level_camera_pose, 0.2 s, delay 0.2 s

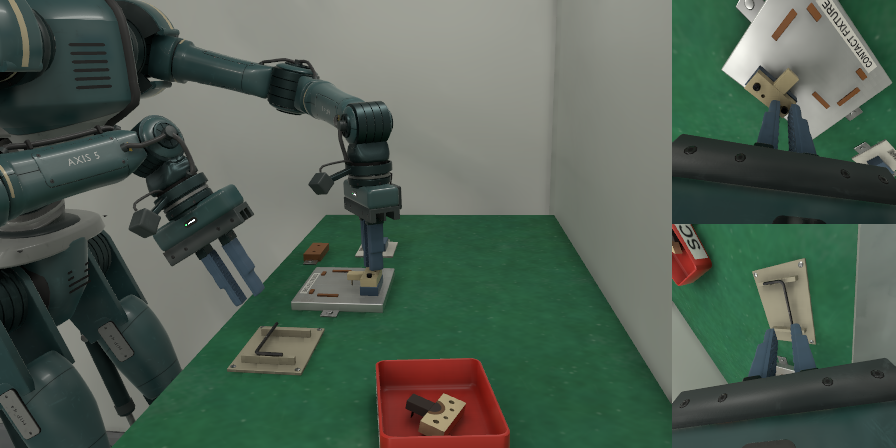R -123 259 756, 50 86 -9, -85 50 16, 18. L 46 283 941, 2 100 1, -32 0 95, 12. Base. Camera 336, -1 23 97, 100 4 0
R469565439550586491415550516018 L511571485502600501468500595012 B500500500

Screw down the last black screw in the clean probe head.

L511571485502600501407502536012
